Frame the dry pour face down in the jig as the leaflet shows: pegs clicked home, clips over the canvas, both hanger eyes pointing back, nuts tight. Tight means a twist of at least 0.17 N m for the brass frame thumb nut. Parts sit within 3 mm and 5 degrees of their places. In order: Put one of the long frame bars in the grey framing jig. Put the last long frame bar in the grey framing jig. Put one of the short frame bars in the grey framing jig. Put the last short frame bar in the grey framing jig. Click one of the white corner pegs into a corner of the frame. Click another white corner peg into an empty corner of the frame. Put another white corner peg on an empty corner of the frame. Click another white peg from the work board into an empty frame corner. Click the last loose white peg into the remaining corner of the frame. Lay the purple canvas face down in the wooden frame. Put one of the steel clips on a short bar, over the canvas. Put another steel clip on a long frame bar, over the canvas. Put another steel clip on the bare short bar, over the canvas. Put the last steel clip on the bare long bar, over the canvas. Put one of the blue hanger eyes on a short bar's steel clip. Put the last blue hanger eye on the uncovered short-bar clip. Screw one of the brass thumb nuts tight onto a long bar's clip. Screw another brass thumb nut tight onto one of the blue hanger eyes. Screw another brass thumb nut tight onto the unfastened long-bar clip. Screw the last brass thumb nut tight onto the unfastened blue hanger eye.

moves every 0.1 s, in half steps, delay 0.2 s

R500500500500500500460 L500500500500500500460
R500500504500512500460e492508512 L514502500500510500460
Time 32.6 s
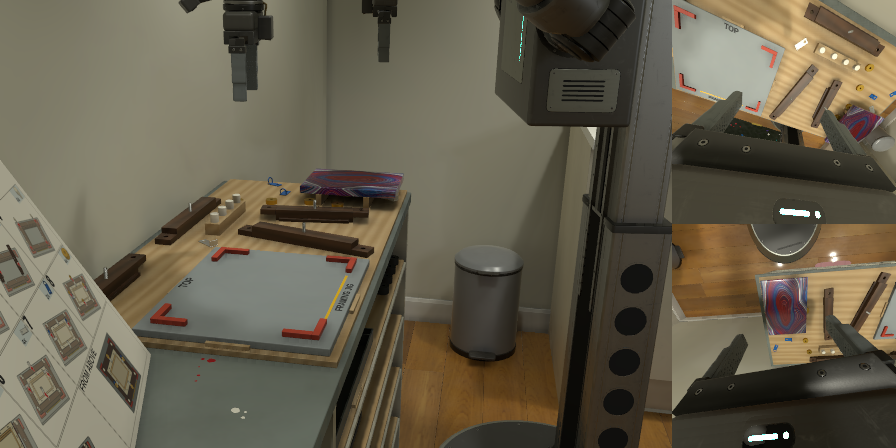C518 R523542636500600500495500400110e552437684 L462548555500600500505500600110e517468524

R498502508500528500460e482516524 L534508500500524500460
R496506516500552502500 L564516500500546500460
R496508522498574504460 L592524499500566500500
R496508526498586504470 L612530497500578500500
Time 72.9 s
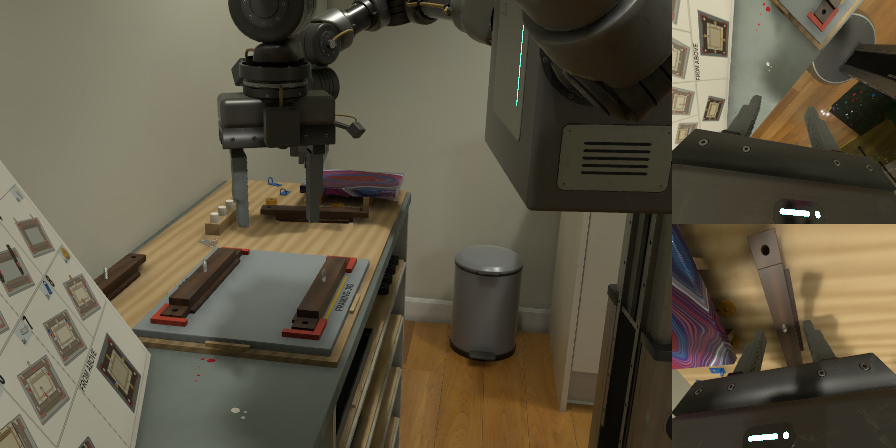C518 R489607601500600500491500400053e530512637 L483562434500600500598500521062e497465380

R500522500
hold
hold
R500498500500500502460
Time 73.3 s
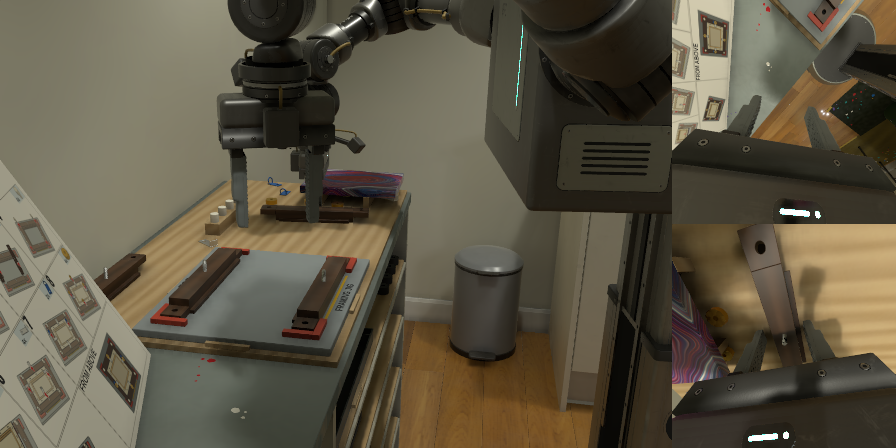C518 R489614601501600500491500400053e528515636 L483562434500600500598500521062e497465380

R500498500500500500460
R500500500500500500460
R500500500500500500460
R500500500500500500466
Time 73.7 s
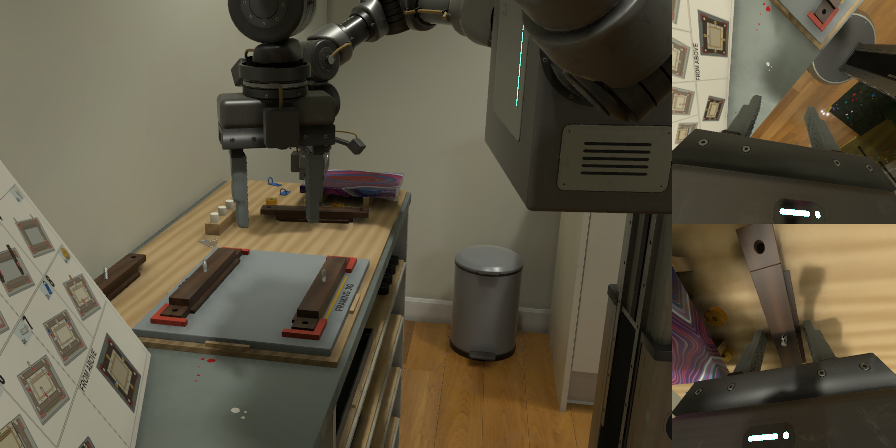C518 R489614601500600500491500400041e528515636 L483562434500600500598500521062e497465380

hold
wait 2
R500486492500494500500
R496472480500486500500
R490462456500470500500
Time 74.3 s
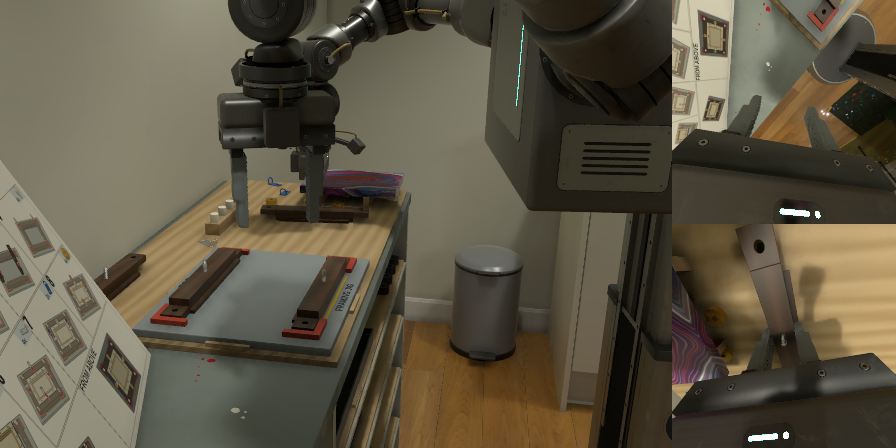C518 R489614601500600500491500400029e528515636 L483562434500600500598500521062e497465380

R487460430500452498500e450472472
R481470402500432498500e422472449
R477484384500418498500e406482433
R473490372498410498500e399484417
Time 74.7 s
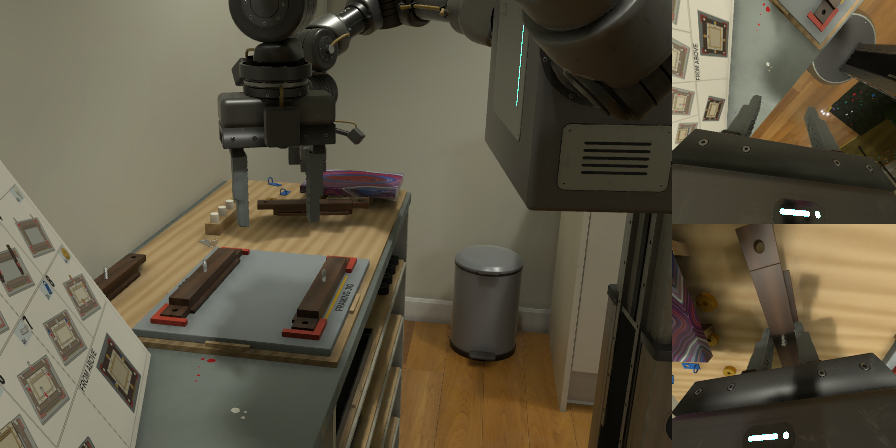C518 R487606590500600500517500401029e519510630 L483562434500600500598500521062e497465380

R473492372498410498500
R475492372498410500500
R477492372498410500500
R477492372496410500500e427490391
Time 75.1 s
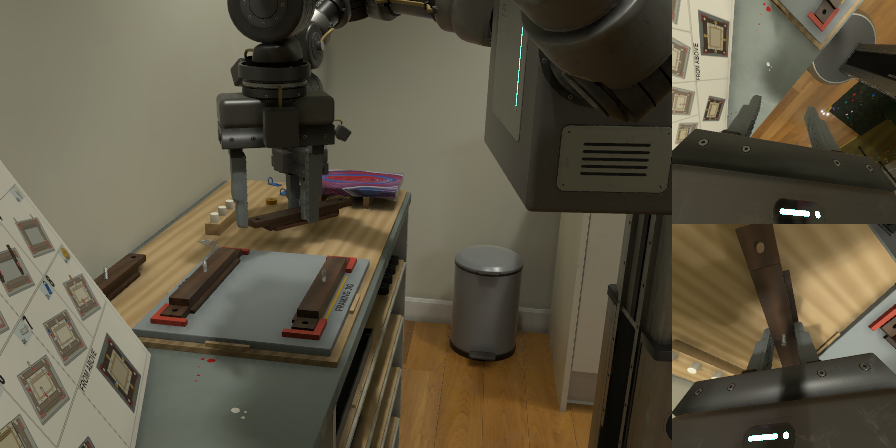C518 R483605568502600500566499425029e503508617 L482562434500600500598500521062e497465380

R475494372496410498500e433488382
R475494374498412498500
R473492372496410500500
R475492372496408500500
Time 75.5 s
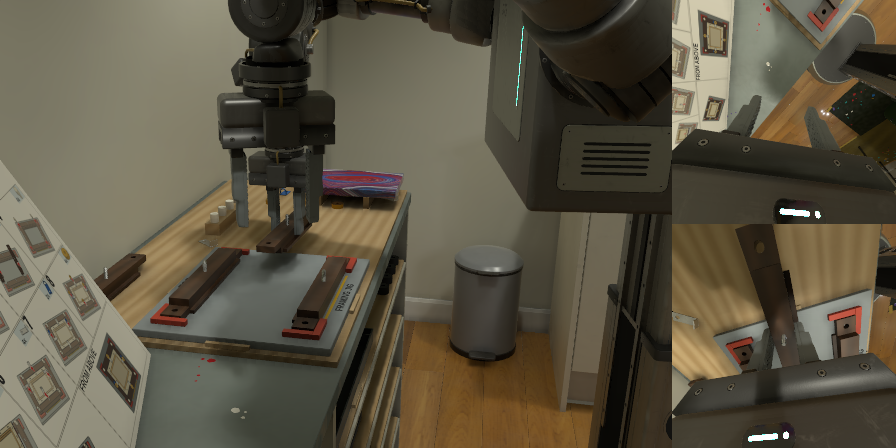C518 R478603538503600500599497488029e485505588 L483562434500600500598500521062e497464380

R475492372496408500500
R475492372496410500500e481484372
R475492374494410500500e491480370
R475494374494410500500e499484370
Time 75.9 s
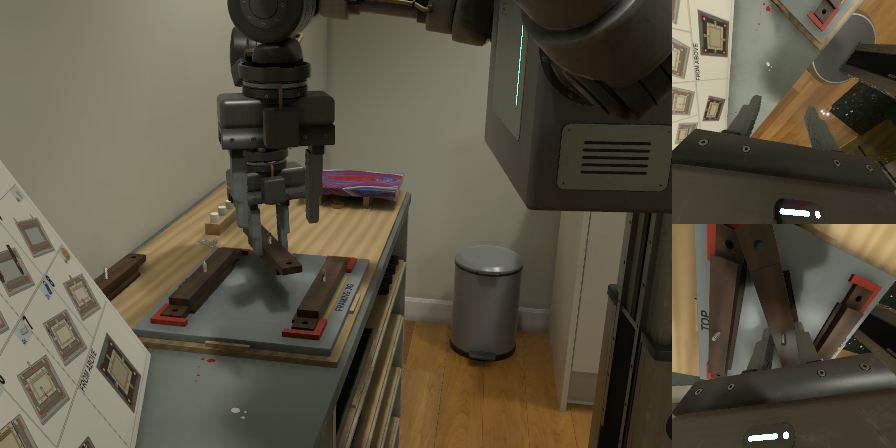C518 R473602512504600500586497550029e479504562 L483562434500600500598500521062e497465380

R475496380496416502500e505494380
R481504400496428502500e511500392
R485508424496444500500e513502418
R490512456496466500500e508508452
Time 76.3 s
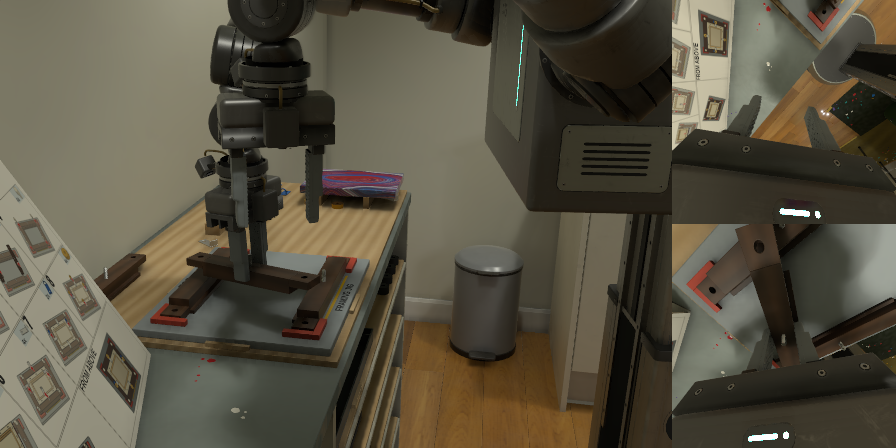C518 R468601486505600500542498591029e480502536 L483562434500600500598500521062e497465380

R496514480498484502500
hold
hold
hold
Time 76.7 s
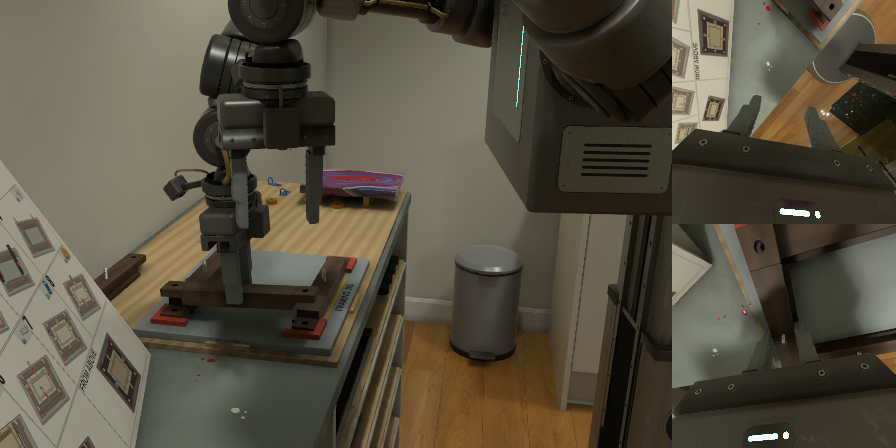C518 R466604478505600499521500598029e481504530 L483562434500600500598500521062e497465380

R500500500
hold
hold
hold
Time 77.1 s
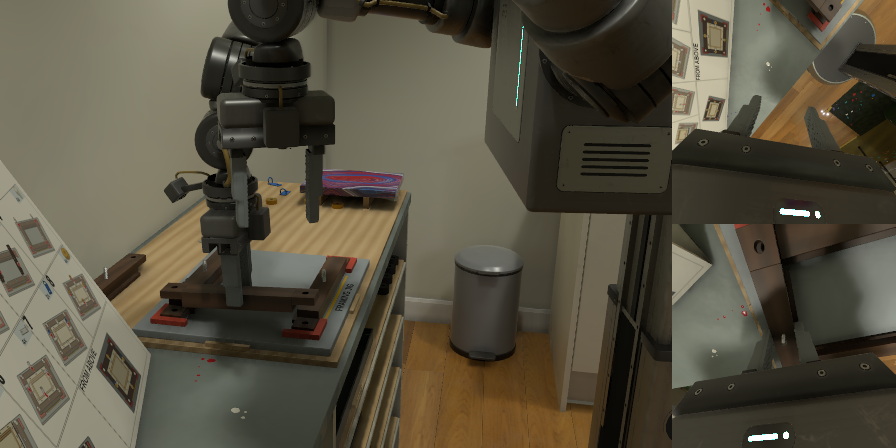C518 R466604478505600499521500598029e481504530 L483562434500600500598500521062e497465380

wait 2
R500504500
R500510500
R500518500
R500522502
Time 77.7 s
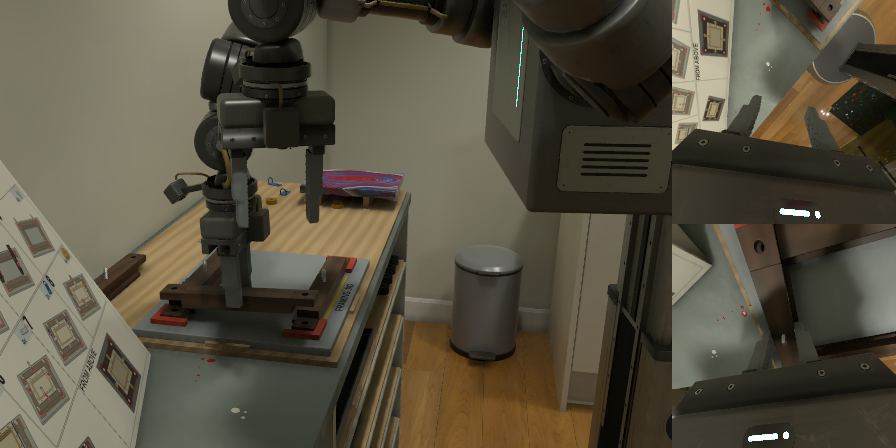C518 R466605478505600499521500598029e481504530 L483562434500600500598500521062e497465380

R496516502
R494506502
R496502502500500504500
R500504502502500508500
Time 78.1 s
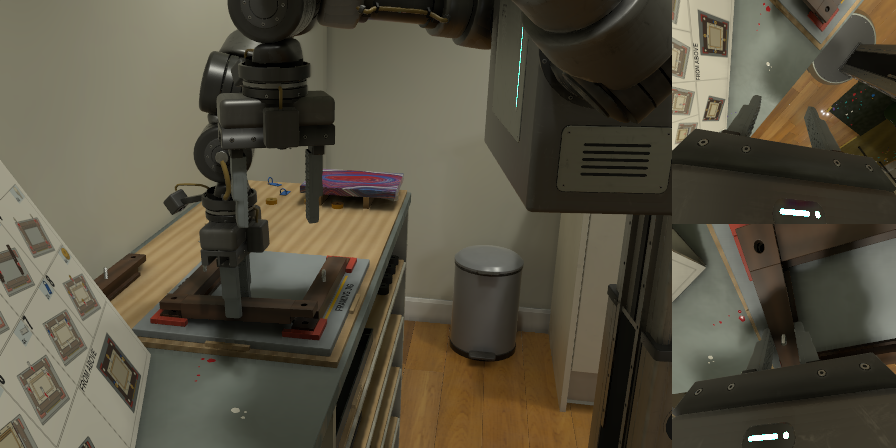C518 R466608478504600499521500598029e481507529 L483562434500600500598500521062e497465380

R500504504502500508500
R502502508
R502502506
R502504506
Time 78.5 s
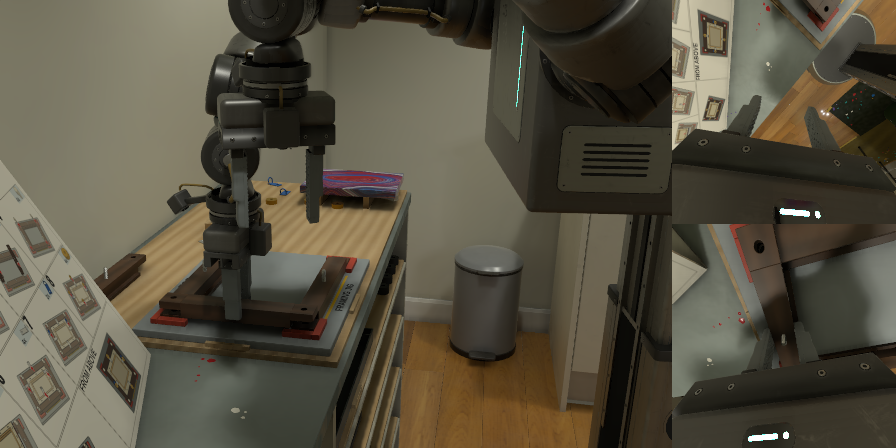C518 R466609479500600500521500598029e481507529 L483562434500600500598500521062e497465380

R502508504
R502510502
R502510500
R502506500
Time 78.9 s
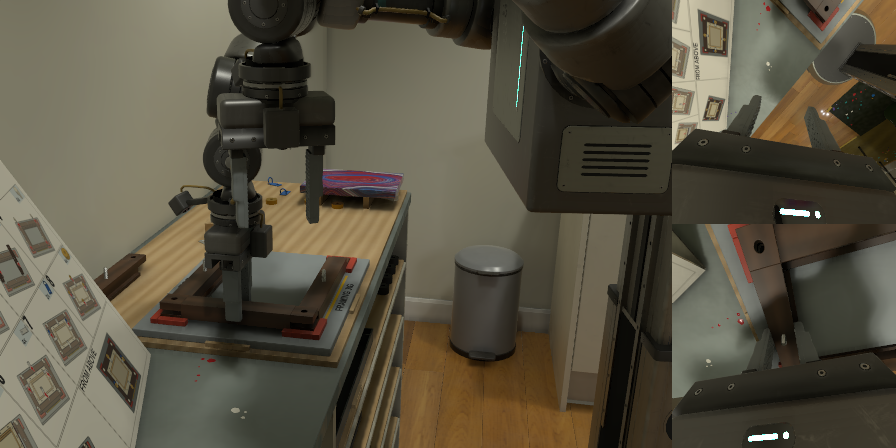C518 R466610479500600500521501598029e481507530 L483562434500600500598500521062e497465380

hold
hold
R502500500500500500513
hold
hold
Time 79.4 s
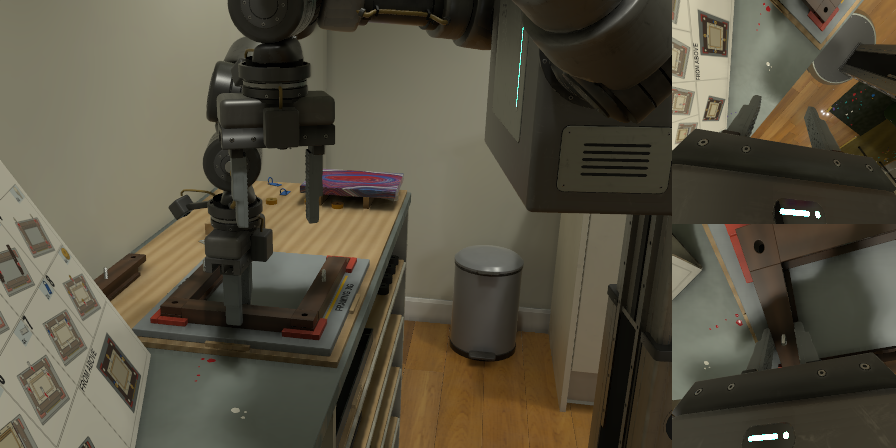C518 R466611479500600500521500598029e481508529 L483562434500600500598500521062e497465380

R500500500
hold
hold
R498484502
R492468506500500502484
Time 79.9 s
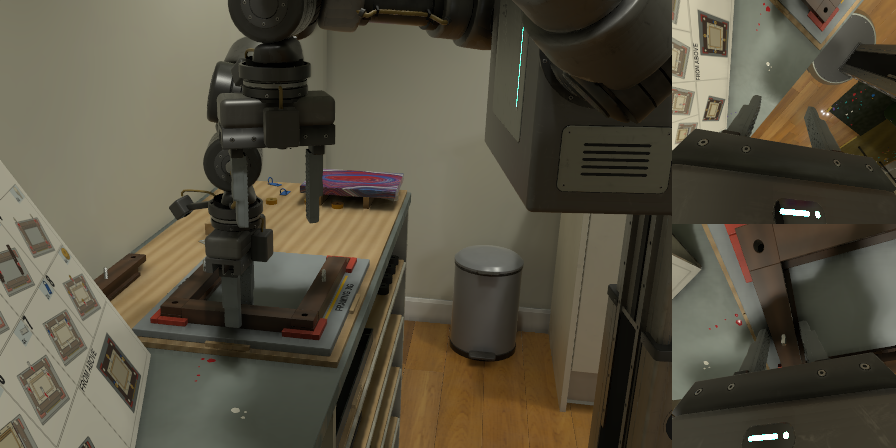C518 R466611479500600500521500598042e481508529 L483562434500600500598500521062e497465380

R474456518502500506500
R454456530504500510500
R428466545504500516500
R408482557504500520500
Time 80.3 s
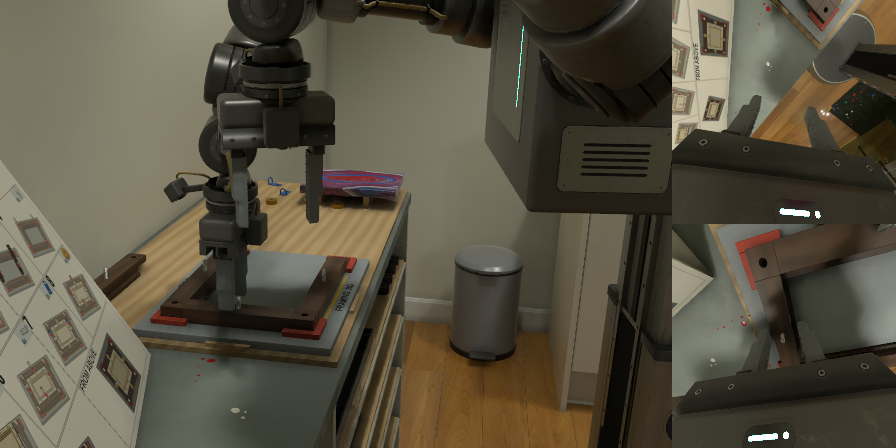C518 R462604481497600501521500598031e481504531 L483562434500600500598500521062e497465380

R396494565506500522500
R392496567506500524500
R390498569506500526500e492518530
R388498569506500526500e494518530
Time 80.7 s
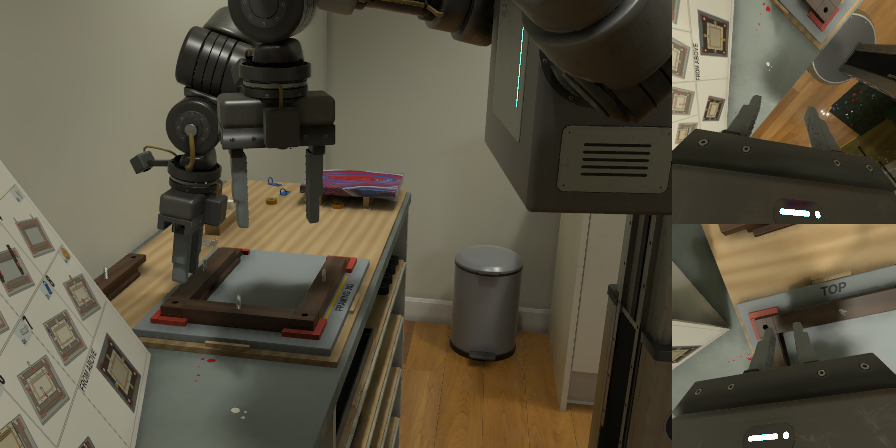C518 R443601493484599504521500598026e481501536 L483562434500600500598500521062e497465380

R394498565506500524500e494526524
R404496561504500524500e494526528
R428498545504500518500e496524520
R454498530502500512500e496520512
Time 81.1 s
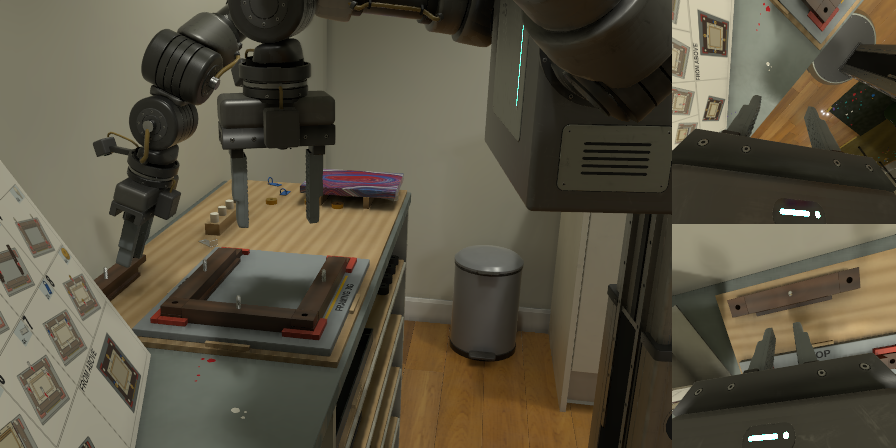C518 R418600507465593508521500598026e479506542 L483562434500600500598500521062e497465380

R478500512e498514506
hold
hold
hold
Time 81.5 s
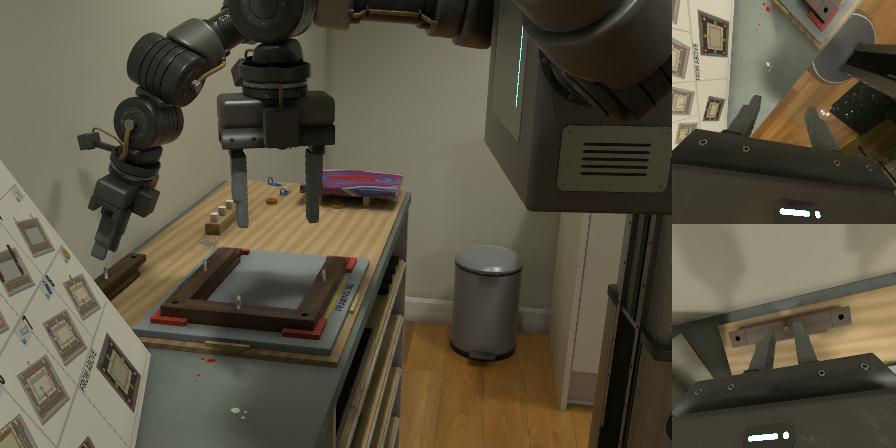C518 R412600511461592508521500598026e478509544 L483562434500600500598500521062e497465380

hold
R502516500e498518502
R504534500e498534508
R506542500e498538506
R502534502
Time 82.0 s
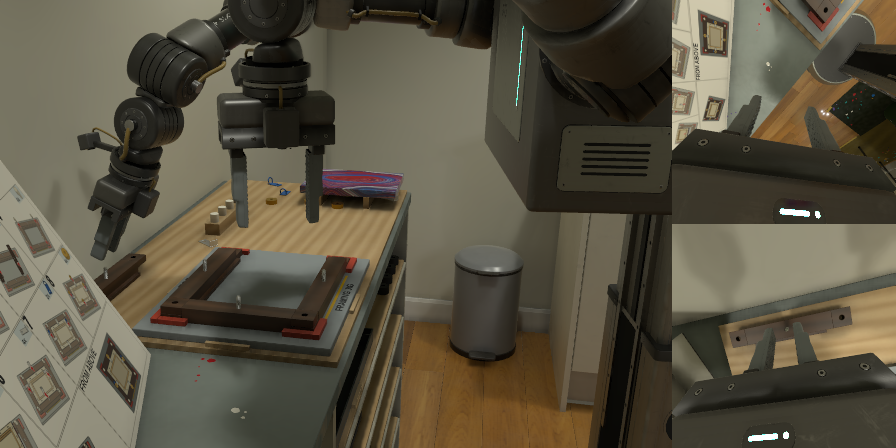C518 R412601511460591508521500598026e478510544 L483562434500600500598500521062e497465380

R500520500
hold
hold
R502500500500500500474
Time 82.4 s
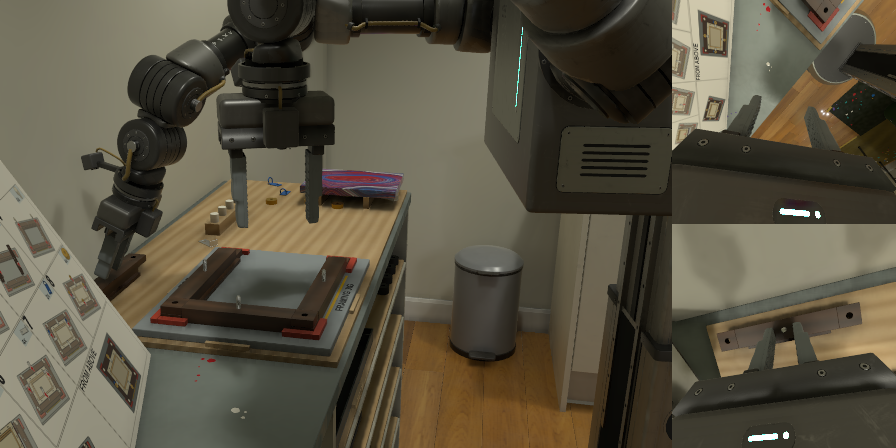C518 R413608511460591508521500598026e478516544 L483562434500600500598500521062e497465380

hold
hold
hold
hold
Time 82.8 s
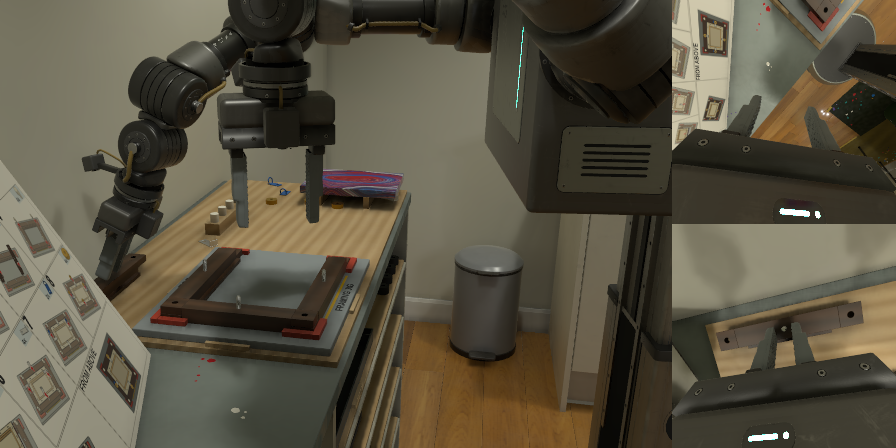C518 R413608511460591508521500598008e478516544 L483562434500600500598500521062e497465380

hold
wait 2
R508484504500504500500
R520468508498514498500
R546456516496532494500
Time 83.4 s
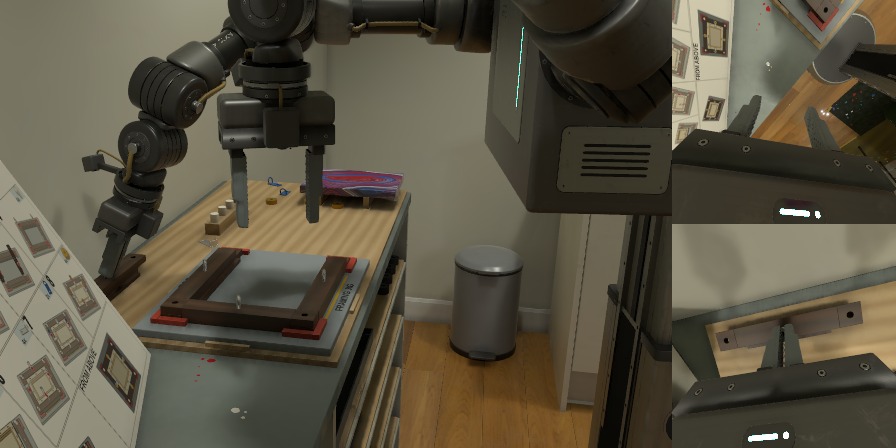C518 R413608511461591509521500598004e478516544 L483562434500600500598500521062e497465380

R574454525494548488500
R600458537492568486500e502462532
R618468543494582486500e504454522
R630476547498590486500e508440510
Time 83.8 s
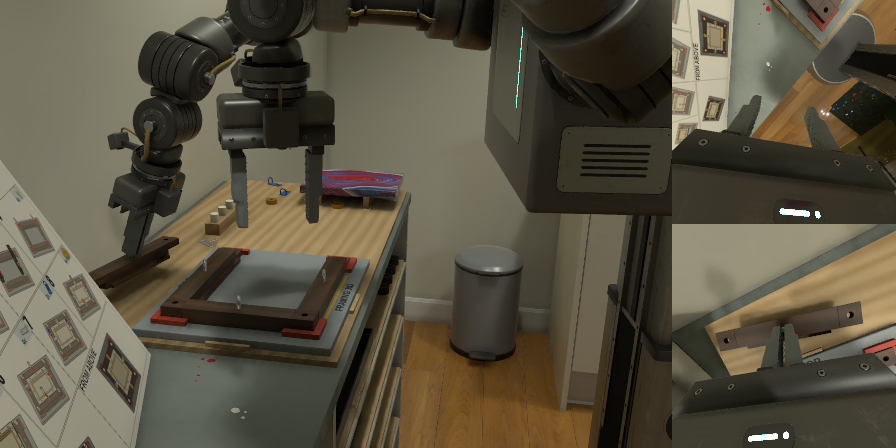C518 R424600515468594514546502589004e478510549 L483562434500600500598500521062e497465380

R634478549502592488500e512430500
R636476549508594490500e516426494
R636476549512592492500e514442496
R626484547516586494500e510462498
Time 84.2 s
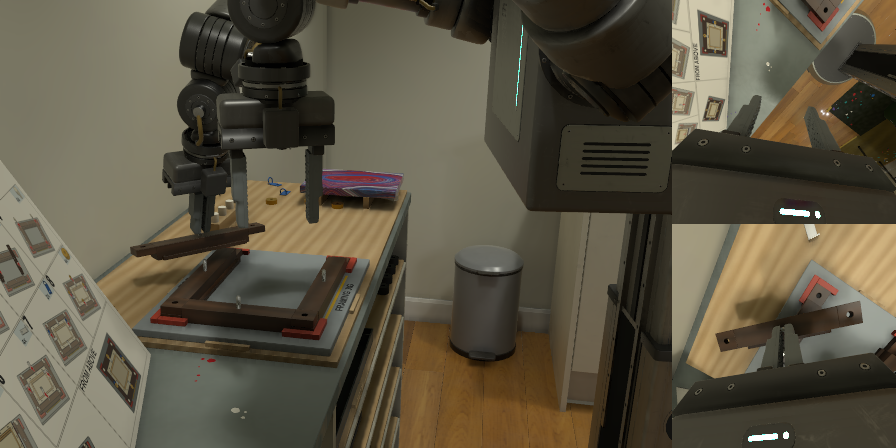C518 R453594526491596528592497538004e480495553 L483562434500600500598500521062e497465380

R608496541516576496500e506480502
R580514531514556498500e498506500
R552526518510536498500e494522498
R526530508506518498500e492528498
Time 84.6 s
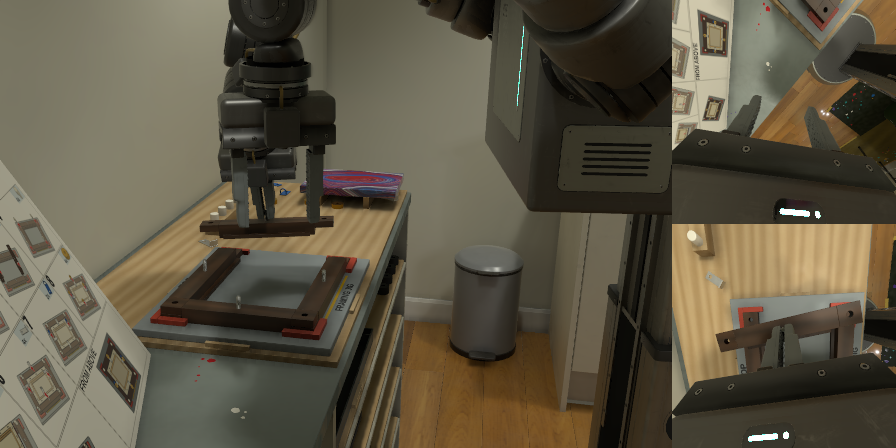C518 R473593534508593537599495490004e482489553 L483562434500600500598500521062e497465380

R510526502
R502514500
hold
hold
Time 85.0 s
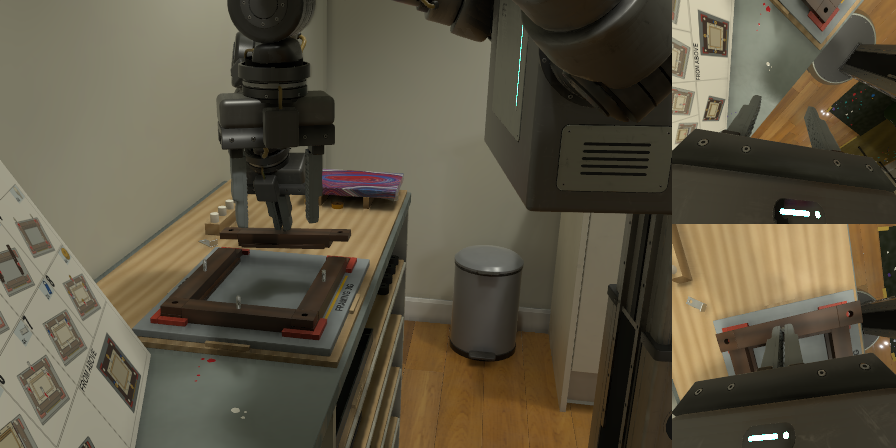C518 R478598535514591539598495479004e480495553 L483562434500600500598500521062e497465380

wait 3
R500506500
R500512500
R500518498500502500500
R498520498
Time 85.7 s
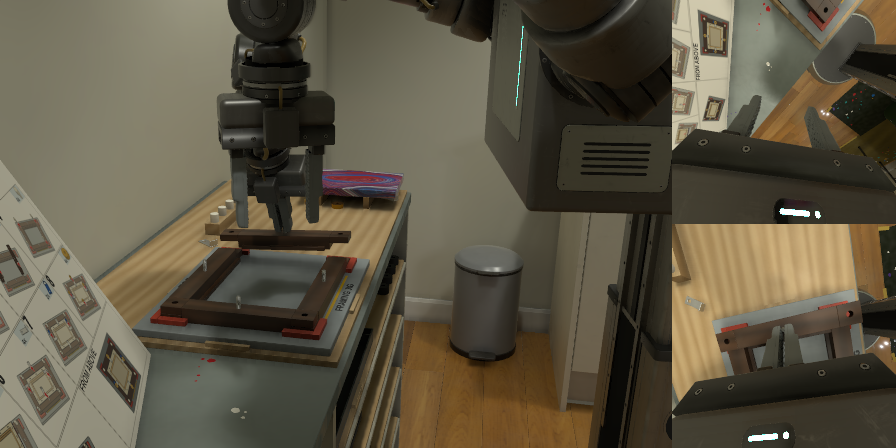C518 R478599535513591539598495479004e480495553 L483562434500600500598500521062e497465380

R494516500502502502500
R492508502
R496502500502500506500
R500502498500500510500
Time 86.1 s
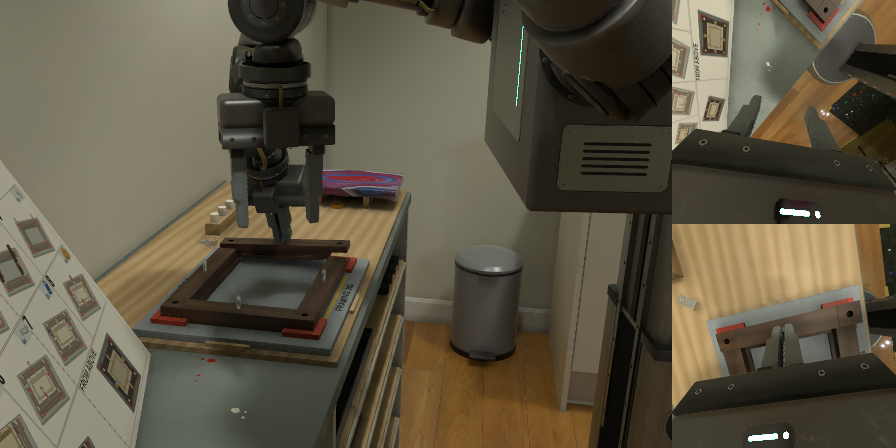C518 R477603535513591539597495478005e479499552 L483562434500600500598500521062e497465380

R500504496500500508500
R500502494
R500504494
R500504496
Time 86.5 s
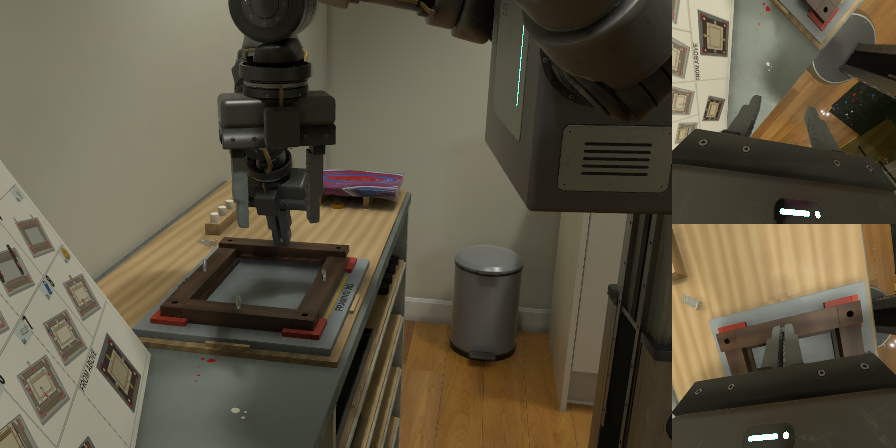C518 R477603535509591540597500477004e479499551 L483562434500600500598500521062e497465380

R502508498
R502508500
R502508500
R500504502500500500500
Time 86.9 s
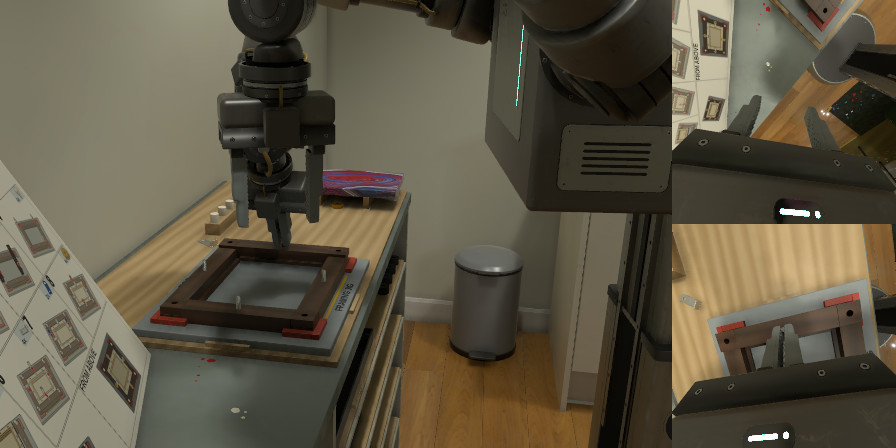C518 R478604534509591540597500477004e479500551 L483562434500600500598500521062e497465380

R500502502
hold
hold
R500502500500500500514
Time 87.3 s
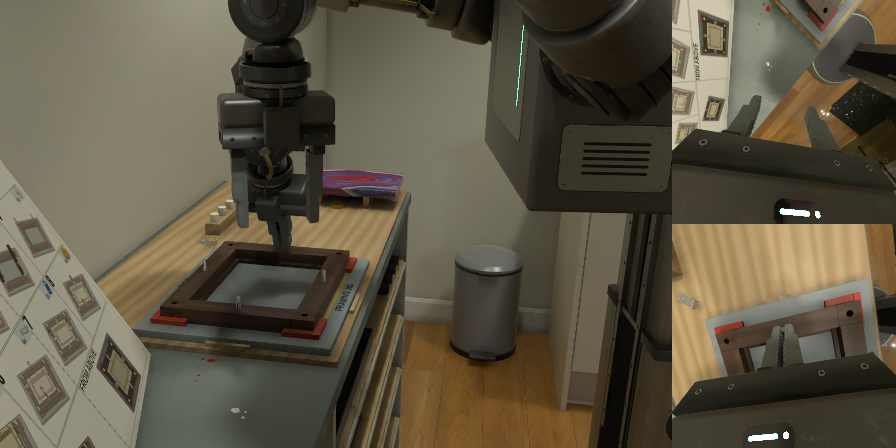C518 R478605534509591540597500477004e479500551 L483562434500600500598500521062e497465380

hold
R500502500
hold
hold
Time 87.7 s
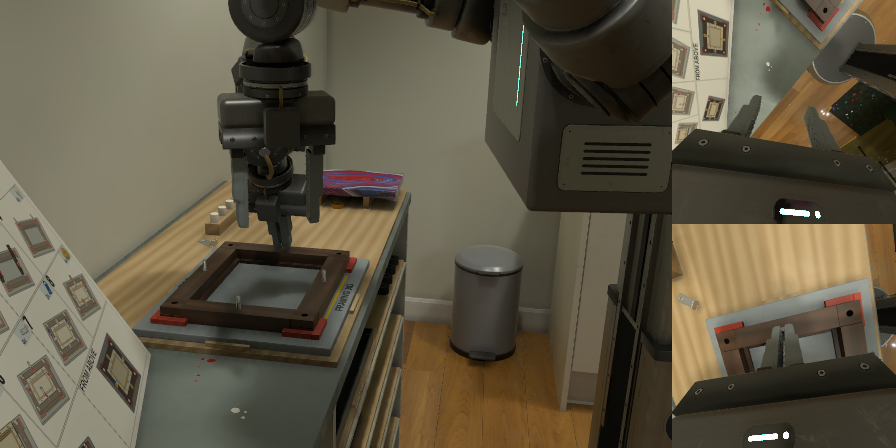C518 R478605534509591540597500477011e479500551 L483562434500600500598500521062e497465380

hold
R500482504
R494466512498500500512
R484458532494500502500
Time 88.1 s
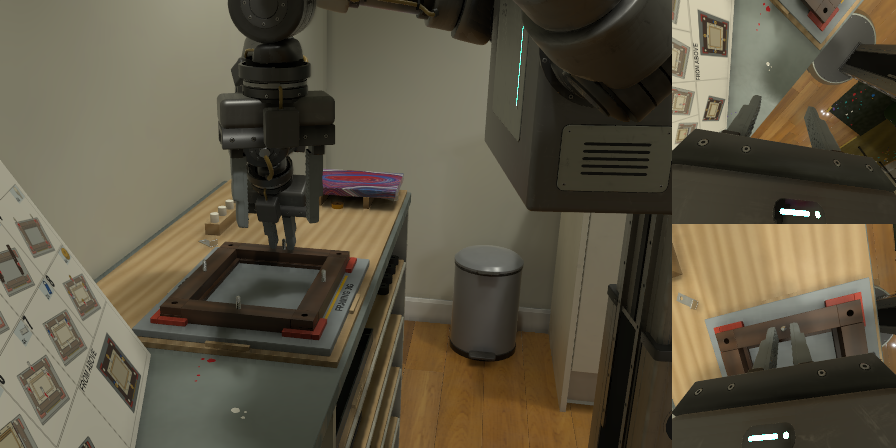C518 R478604535509591540597500477018e479500551 L483562434500600500598500521062e497465380

R472462554490500504500e515454572
R455478580484498504500
R445496598478498504500
R437508608476500504500
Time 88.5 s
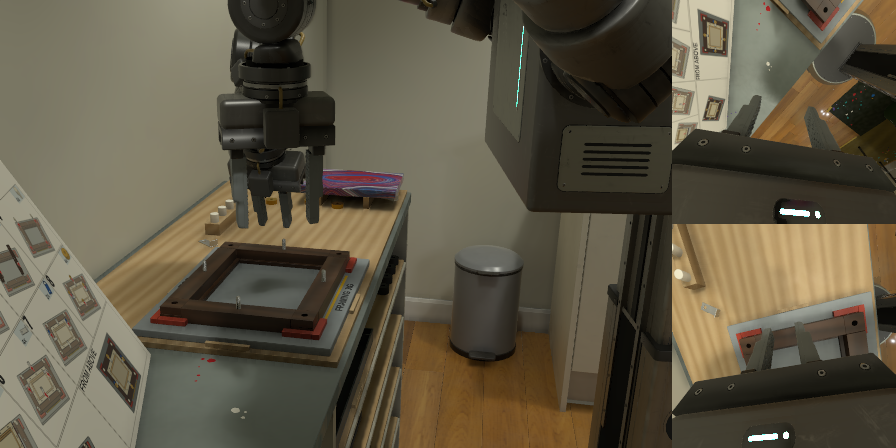C518 R473597542507593535597501478030e481493560 L483562434500600500598500521062e497465380

R435514612476500506500e539526636
R435514614476498506500e545544634
R437512614476498508500e547544614
R437510612478500508500e545546594
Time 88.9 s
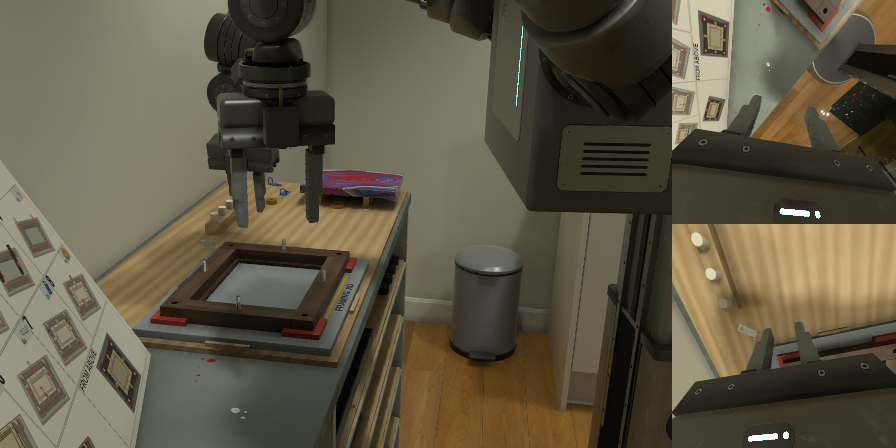C518 R458599567505598517598499479030e489496593 L483562434500600500598500521062e497465380

R443510602480500506500e537542570
R457508576484500504500
R470506550490498504500
R486502522
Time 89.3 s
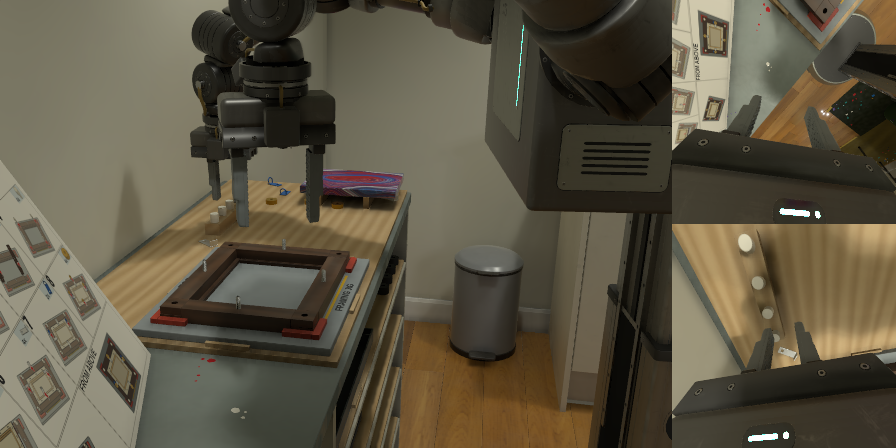C518 R448601586501600503598499479030e495503606 L483562434500600500598500521062e497465380

R496500506498500502500
hold
hold
hold
